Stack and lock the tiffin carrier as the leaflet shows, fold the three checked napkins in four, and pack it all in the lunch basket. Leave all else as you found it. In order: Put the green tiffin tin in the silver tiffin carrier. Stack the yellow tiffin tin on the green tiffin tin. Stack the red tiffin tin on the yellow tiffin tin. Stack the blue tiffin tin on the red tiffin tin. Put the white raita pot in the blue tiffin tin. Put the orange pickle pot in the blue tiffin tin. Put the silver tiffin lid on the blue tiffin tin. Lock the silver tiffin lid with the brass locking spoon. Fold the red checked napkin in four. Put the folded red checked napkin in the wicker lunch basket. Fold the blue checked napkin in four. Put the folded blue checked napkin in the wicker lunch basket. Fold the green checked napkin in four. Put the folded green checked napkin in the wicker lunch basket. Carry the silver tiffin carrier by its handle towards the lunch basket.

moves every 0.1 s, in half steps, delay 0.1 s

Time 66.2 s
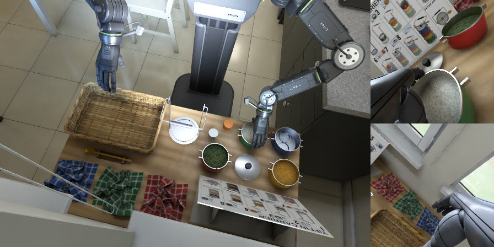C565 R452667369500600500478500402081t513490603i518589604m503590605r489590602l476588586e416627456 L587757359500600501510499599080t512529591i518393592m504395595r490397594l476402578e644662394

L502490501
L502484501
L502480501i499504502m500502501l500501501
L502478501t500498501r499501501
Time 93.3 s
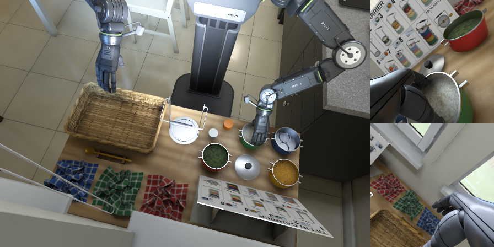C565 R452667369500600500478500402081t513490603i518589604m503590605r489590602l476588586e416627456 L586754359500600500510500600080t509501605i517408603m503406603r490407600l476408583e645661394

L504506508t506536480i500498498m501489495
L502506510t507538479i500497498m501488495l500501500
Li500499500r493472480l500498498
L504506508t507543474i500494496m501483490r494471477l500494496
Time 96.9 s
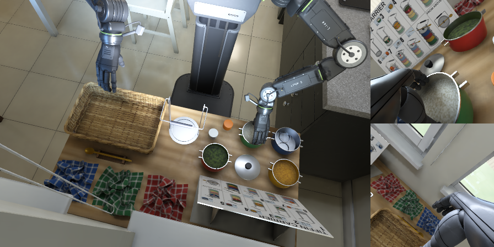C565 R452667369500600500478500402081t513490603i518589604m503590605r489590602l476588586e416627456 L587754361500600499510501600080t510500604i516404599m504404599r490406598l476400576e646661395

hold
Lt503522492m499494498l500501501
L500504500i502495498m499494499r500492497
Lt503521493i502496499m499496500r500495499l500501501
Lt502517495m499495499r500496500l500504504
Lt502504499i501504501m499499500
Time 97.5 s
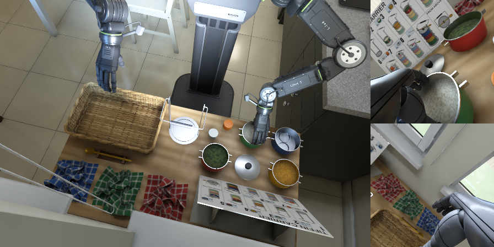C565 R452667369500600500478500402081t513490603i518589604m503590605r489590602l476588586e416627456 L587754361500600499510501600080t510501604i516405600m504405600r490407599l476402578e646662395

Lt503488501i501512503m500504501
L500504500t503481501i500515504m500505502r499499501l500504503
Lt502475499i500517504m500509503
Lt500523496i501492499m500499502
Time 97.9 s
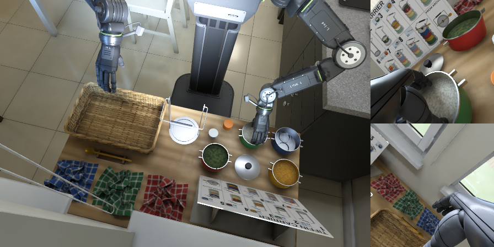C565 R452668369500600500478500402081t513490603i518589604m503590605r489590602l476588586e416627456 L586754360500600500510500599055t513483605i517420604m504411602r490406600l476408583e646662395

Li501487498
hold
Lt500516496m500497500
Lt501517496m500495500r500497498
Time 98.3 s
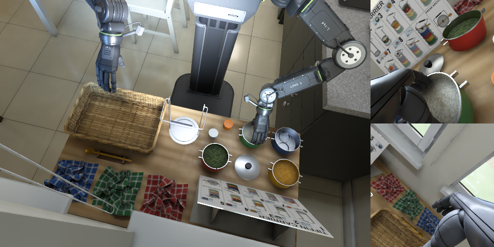C565 R452667369500600500478500402081t513490603i518589604m503590605r489590602l476588586e416627456 L586754360500600500510500599079t512501604i518408602m504411604r490409601l476408583e646662395

L502500501500500500500t501510498i500504502m500500501r500504501l500504503
Lt501503500i500509503m500506501r500510501l501508505
L500500503t501498500i500511503m499511501r500514501l501510506
Lt501499499i500509501m499511500l501508504
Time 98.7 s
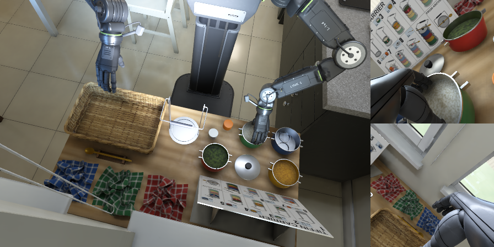C565 R452667369500600500478500402081t513490603i518589604m503590605r489590602l476588586e416627456 L586754360500600499510501599077t512504605i518414605m504415605r490416602l477414587e646662395

Li500506500m500505500r500504500l500507503
Lt501495500i500505500m500503500r500501500l500503501
Lt500498500m500503500l500502501
Lt500481501i500513500m500508499r500501500
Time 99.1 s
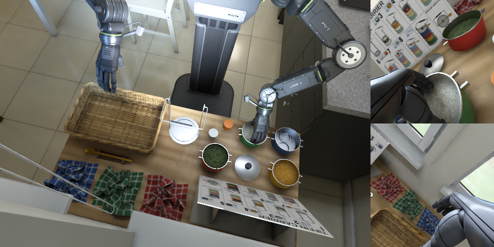C565 R452667369500600500478500402081t513490603i518589604m503590605r489590602l476588586e416627456 L586754360500600500510500599063t513499605i518423605m503423605r490423602l477421590e646662395

Lt500501499i500501500m500501500
Lt500503499
Lt500507498
Lt500502499
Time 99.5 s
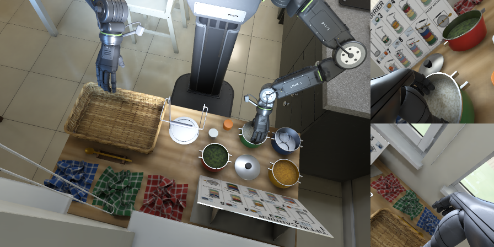C565 R452667369500600500478500402081t513490603i518589604m503590605r489590602l476588586e416627456 L586754360500600500510500599059t513497605i518425605m503425605r490424602l477422591e646662395

L502496501t500498500i500501500m500501500r500502500l500502501
L502492501t500495500i500504500m500503500
L502484501t500499500i500501500m500502500r500501500
L500478503t500496500i500502500r500503500l500504501
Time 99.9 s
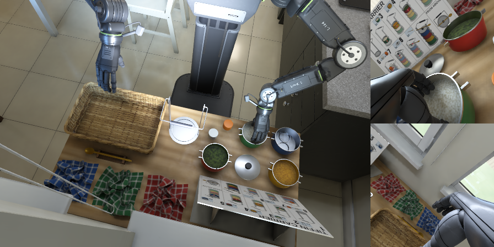C565 R452667369500600500478500402081t513490603i518589604m503590605r489590602l476588586e416627456 L586754360500600500510500599055t513495605i518427605m503427605r490425602l477424591e646661395

L500472506t501485499i500508500m500505500r500507500l500507500
L501472511t500497500i500504500r500504500l500503500
L503476521t500497500i500505500m500505500r500505500l500503500
L506486534t499500500i500504500m500505500r500505500l500503500
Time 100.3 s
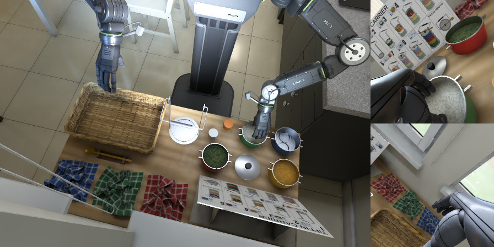C565 R452667369500600500478500402081t513490603i518589604m503590605r489590602l476588586e416627456 L586749361500600500510500599043t513487605i518432605m503431605r490431602l477429592e648660396

L509494545t500488498i500506499m500502499r500506500l500506500
L510498550t499500500i500501500m500501500r500501500l500500499
L510500547t500497500i500504500m500505500r500504500l500503500
L508500541m500504501l500503500
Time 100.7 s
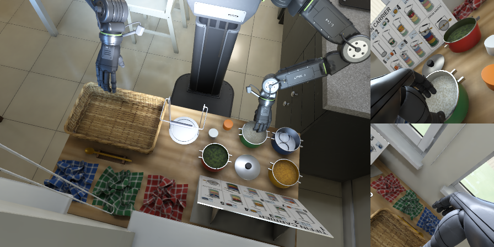C565 R452667369500600500478500402081t513490603i518589604m503590605r489590602l476588586e416627456 L588748369500600500510500599035t512483604i518436605m503434605r490435602l477433592e651659400

L504500529t500499500i500501500m500502500l500504500e505498504
Lt501490498i500505499m500502499
L501498508t500499500i500501500m500501500
Lt500497500i500502500m500502500
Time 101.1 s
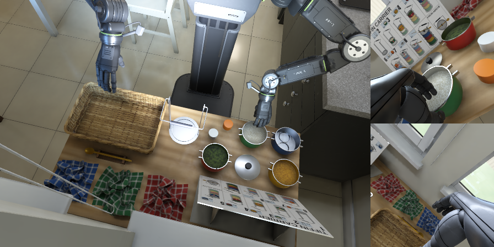C565 R452667369500600500478500402081t513490603i518589604m503590605r489590602l476588586e416627456 L589748373500600500510500599026t513478604i518441605m503439605r490439602l477437592e652659401

Lt500504501i500498501m500500501
Li500499500
L502504501
L500514500
L499522502
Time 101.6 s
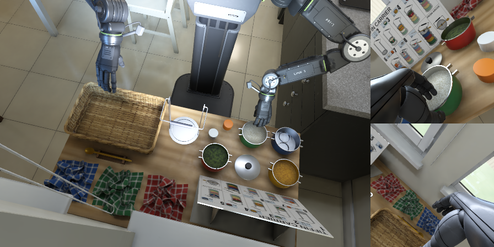C565 R452667369500600500478500402081t513490603i518589604m503590605r489590602l476588586e416627456 L589748373500600500510500599029t513481604i518440605m503439606r490439602l477437592e652659401

L500526503502500501500
L500526503
L500526503
L502522501
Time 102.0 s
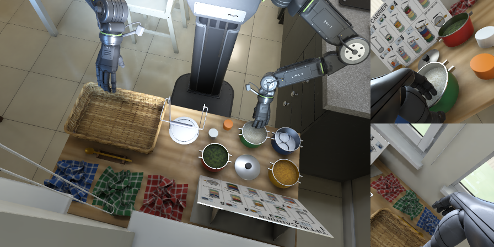C565 R452667369500600500478500402081t513490603i518589604m503590605r489590602l476588586e416627456 L588753373500600500510500599029t513481604i518440605m503439606r490439602l477437592e651662400

L500514500
hold
hold
Lt500495500i500504500m500505500r500505500l500505500
hold
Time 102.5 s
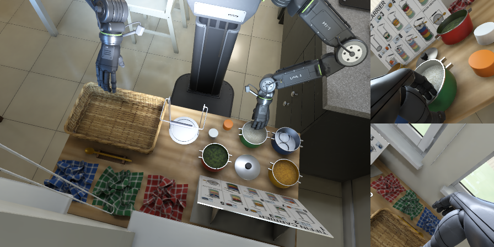C565 R452667369500600500478500402081t513490603i518589604m503590605r489590602l476588586e416627456 L589755373500600500510500599029t513481604i518440605m503439605r490439602l477437592e650663400

Lt500495500i500504500m500505500r500505500l500505500
Lt500496500i500504500m500505500r500505500l500505500
Lt500496500i500504500m500505500r500505500l500505500
Lt500496500i500504500m500505500r500505500l500499500
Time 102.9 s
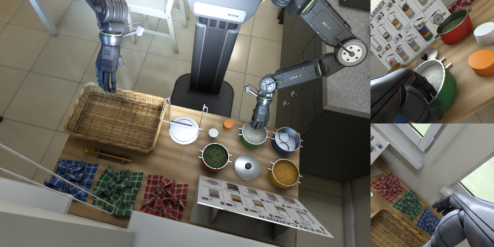C565 R452668369500600500478500402081t513490603i518589604m503590605r489590602l476588586e416627456 L588755373500600500510500599018t513476604i518444605m503445605r490445602l477443592e650663400

Lt499496500i500505500m500505500r500505500l500498500
Lt499496500i500505500m500505500r500505500
Lt500496500i500505500m500505500r500506500
Lt500495500i500505500m500505500r500506500
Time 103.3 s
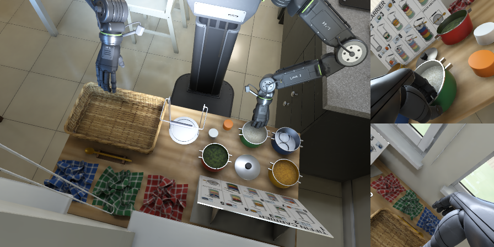C565 R452667369500600500478500402081t513490603i518589604m503590605r489590602l476588586e416627456 L588755373500600500510500599008t512471605i518449605m503451605r490451602l477443592e650663400

Lt500498500i500505500m500505500r500500499
Lt500500499i500506500m500504500
Lt501492498i500504499m500502499r500503499
Lt503476490i499509495m501505497r500503499l500501500
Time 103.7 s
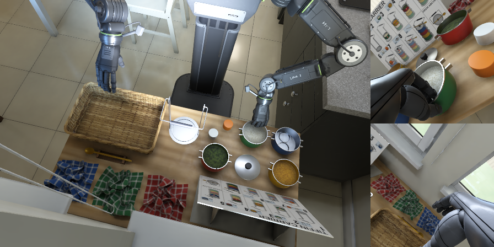C565 R452667369500600500478500402081t513490603i518589604m503590605r489590602l476588586e416627456 L588755373500600500510500599002t512470605i518455606m503456606r490453602l477443592e650663400

Lt505463480i499516491m501509495r500504498l500502500
Lt506460474i498519489m501511493r501506497
L502500501t505462475m500512493l500502500
Ll500502500
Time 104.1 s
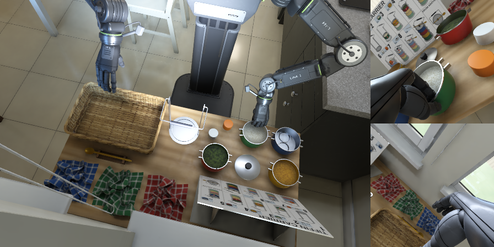C565 R452667369500600500478500402081t513490603i518589604m503590605r489590602l476588586e416627456 L588755373500600500510500599000t513466604i516456605m503456605r489454602l477444592e650663400

Ll500502500
Lr500505498l500502500
hold
Li498520489l501502500
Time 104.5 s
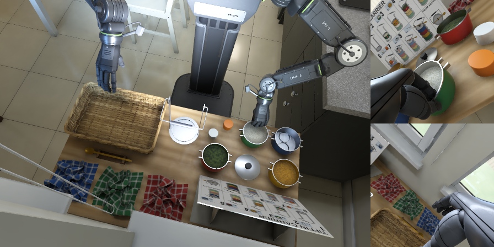C565 R452667369500600500478500402081t513490603i518589604m503590605r489590602l476588586e416627456 L589755373500600500510500599000t514466604i518456605m506457605r490454602l477446592e650663400

hold
hold
L502494501
L502486501
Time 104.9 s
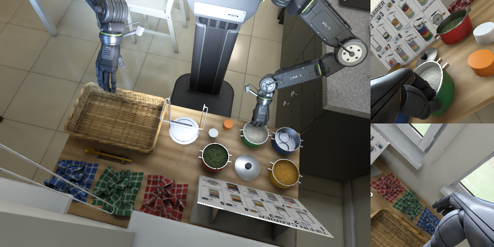C565 R452667369500600500478500402081t513490603i518589604m503590605r489590602l476588586e416627456 L588755373500600500510500599000t514466604i517456605m506457605r489454602l477447592e650663400

L502480501
L502478501
L502480501t501470482i499517491m498510494l500502500
L500480500t500473485i499516492m498510495
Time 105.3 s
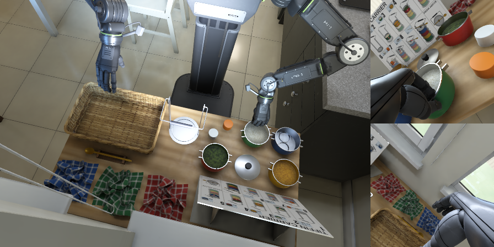C565 R452667369500600500478500402081t513490603i518589604m503590605r489590602l476588586e416627456 L589753373500600501510499599000t515465604i517455605m506457605r489455602l478448592e651662401

L499484502t500469482i499519490m499511494
Lt501466479i498522488r501505498l500502499
L500496503t502465477i498523487
hold
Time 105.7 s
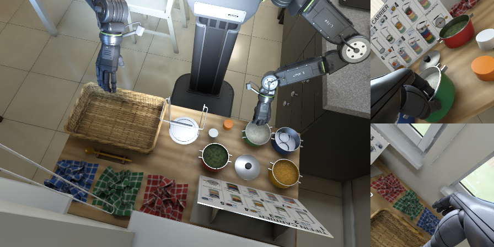C565 R452667369500600500478500402081t513490603i518589604m503590605r489590602l476588586e416627456 L588750373500600501510499599000t514465604i517454605m502457605r489456601l477450592e652661401

Lt501465477
hold
L502498501496500499500
L500496503493500499500
L500496503488500498500
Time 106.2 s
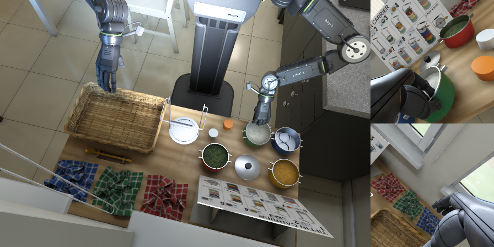C565 R452667369500600500478500402081t513490603i518589604m503590605r489590602l476588586e416627456 L589750373500600500510501599000t515465604i518454605m501457605r490456601l477450591e652661401

L500496503486500498500
L500496503483500499500t500466478
L499496504481500497500
L499496504481500497500t499466478i498524487m503512493
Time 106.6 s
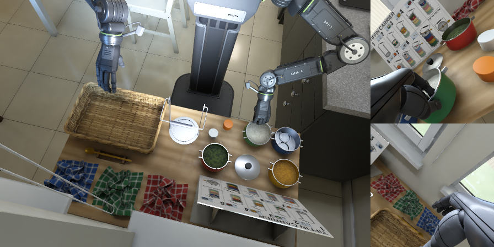C565 R452667369500600500478500402081t513490603i518589604m503590605r489590602l476588586e416627456 L589750373501600491510509599000t515465604i518454605m501457605r490456602l477450591e651662402

L500496506481500497500
L500496506481500497500e499520510
L500496506481500497500
L499496504481500497500e500524513
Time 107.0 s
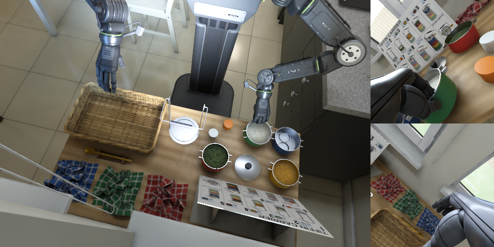C565 R452667369500600500478500402081t513490603i518589604m503590605r489590602l476588586e416627456 L589750373503598480511520597000t514465604i517453606m503457605r490456602l477450591e651666403

L500496503483500499500
L500496503484500500500e500520513
L500496503487500500500t498467478r501505498l501500500
hold
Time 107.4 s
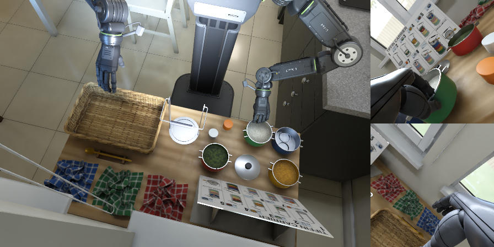C565 R452667369500600500478500402081t513490603i518589604m503590605r489590602l476588586e416627456 L589749373503596472511528596000t514465604i517453606m503457605r490456602l477450591e651669404

hold
L499498502497500500500
Lt497467479m502513492r501506497
hold
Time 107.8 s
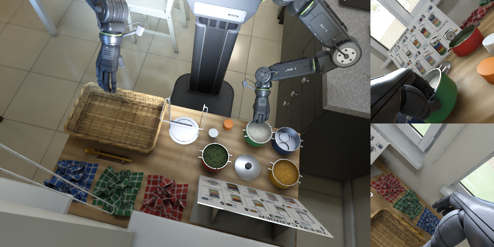C565 R452667369500600500478500402081t513490603i518589604m503590605r489590602l476588586e416627456 L589750373504595470511530595000t514465603i517453606m503456605r490455602l478449591e651670405

hold
L502496501
L503496497 B498499500
L502496494 B496498500
L502496491 B495498500
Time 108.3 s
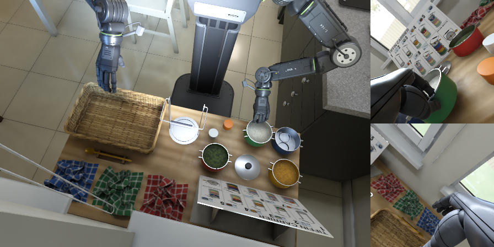C565 R452668369500600500478500402081t513490603i518589604m503590605r489590602l476588586e416627457 L589750373503595470511530595000t514465603i517453606m502457605r490456602l478449591e651670405

L503496487 B494497500
L505498481t496467479i498525486m503514491l499500500 B492496500
L505498478 B491496500
L505496475 B490496500
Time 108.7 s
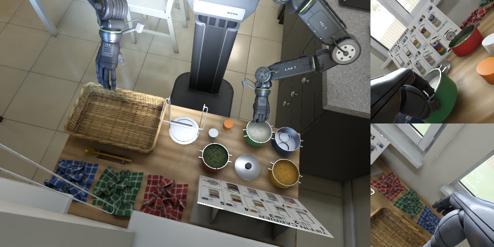C565 R451667372500600500478500402081t513490603i518589604m503590605r489590602l476588586e415627460 L588750374503595470511530595000t514465604i517453606m502457605r490456602l478449591e650669408

L506496474 B489495500
L506496471 B487494500
L507496467 B487494500
L507496467 B486494500
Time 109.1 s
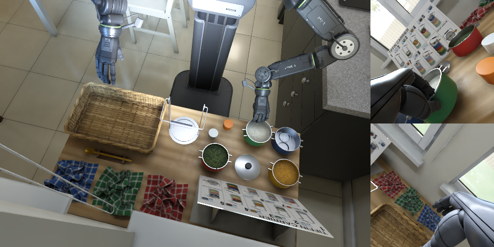C565 R450667377500600500478500402081t513490603i518589604m503590605r489590602l476588586e414627465 L588750374503595470511530595000t514465604i518453606m503456605r490455602l477449591e649668413

L507496464 B486494500
L508498462 B485493500
L508496462 B485493499
L508496462 B485493499
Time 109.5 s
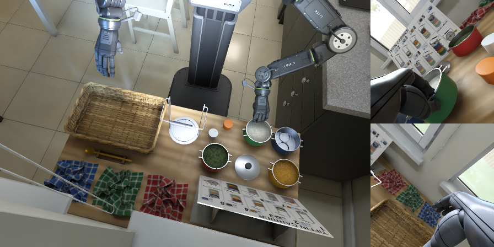C565 R449667385500600500478500402081t513490603i518589604m503590605r489590602l476588586e413627473 L588750374504595470511529595000t514465604i518453606m503456605r490455602l477449591e647667420

L508494462 B485493500
L508496462t497467480r500506497l501501500 B485493500
L508496462 B486494500
L507496464 B487494500
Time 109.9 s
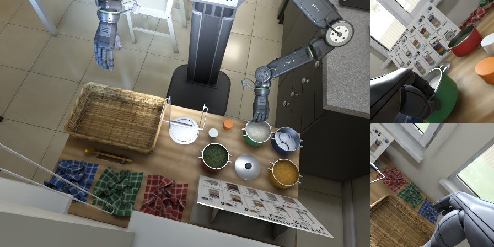C565 R447667392500600500478500402081t513490603i518589604m503590605r489590602l476588586e412627479 L588750374504595470511530595000t514465604i518453606m503456605r490455602l477449591e646666425

L508498465 B487494500
L506498468 B487494500
L506496471 B488495500
L506494474 B489495500
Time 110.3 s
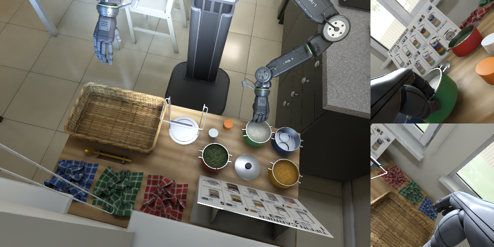C565 R446668398500600500478500402081t513490603i518589604m503590605r489590602l476588586e410627485 L588750374503595470511530595000t513465604i518454605m503457605r490455602l478449591e644666430

L505496475 B491495500
L505496478e492494488 B492496500
L503496481 B493497500
L504496485 B494498500
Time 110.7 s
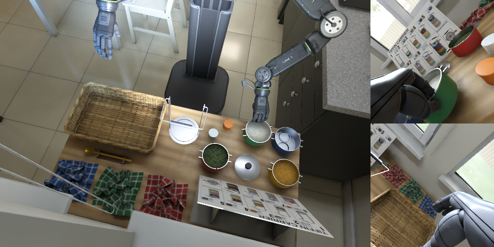C565 R445667402500600500478500402081t513490603i518589604m503590605r489590602l476588586e409627490 L588750374503595470511530595000t513465604i518454605m503457605r490455602l478449591e642666433

L503496490 B496498500
L502496494 B497499500
L501498496
Lr501507496l500501500
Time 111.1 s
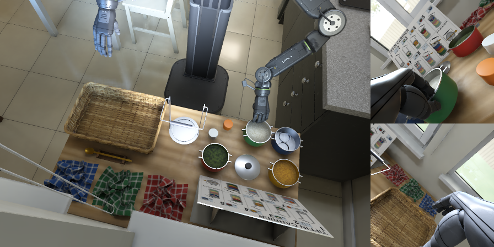C565 R445667404500600500478500402081t513490603i518589604m503590605r489590602l476588586e409627492 L588749373503595470511530595000t513465604i518454605m503457605r490455602l478449591e641665434

hold
hold
hold
L497480503
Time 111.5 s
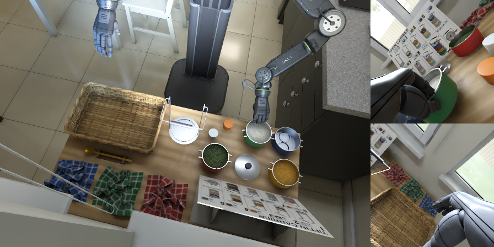C565 R445668404500600500478500402081t513490603i518589604m503590605r489590602l476588586e409627492 L588750373503595470511530595000t513465604i518454605m503457605r490456602l478449592e641665434

L494462500
L488436498
L487418497
L484406497
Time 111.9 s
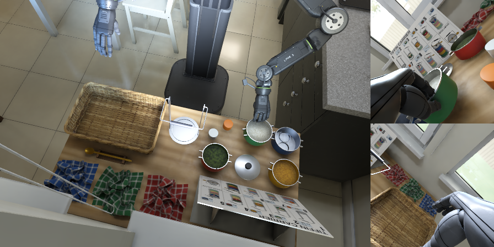C565 R445667404500600500478500402081t513490603i518589604m503590605r489590602l476588586e409627492 L588745373503595470511530595000t513465604i518454605m503457605r490456602l478449592e642663435

L485402496
L484402497e515458504
L484402497
L484400497
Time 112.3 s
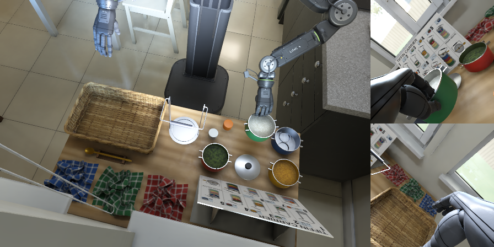C565 R445667404500600500478500402081t513490603i518589604m503590605r489590602l476588586e409627492 L585728372503595470511530595000t513465604i518454605m503457605r490456602l478449592e646656436

L484402497
L483402496
L483402496
L479402498
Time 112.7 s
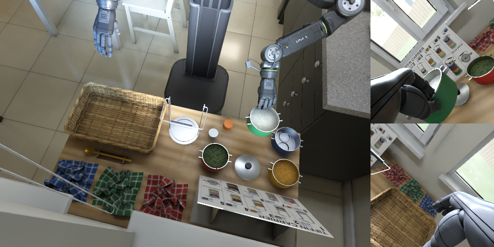C565 R445667404500600500478500402081t513490603i518589604m503590605r489590602l476588586e409627492 L582712371503595470511530595000t513465604i518454605m503457605r490456602l478449592e648650438

L472406500e493468486
L459412502
L448416503
L435428508498506499500
